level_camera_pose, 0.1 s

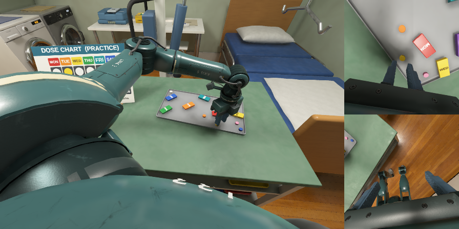R 372 154 38, 0 100 0, 71 0 -71, 110. L 205 454 391, 1 100 0, 87 -1 49, 25. Base. Head 45 47. Camera 499, 0 73 68, 100 0 0
R593538260500600500571500429110 L551613348501600500587499549025 B500500500 E500500

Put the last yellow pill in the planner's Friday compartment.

R593539260 L551614348501600500587499549025
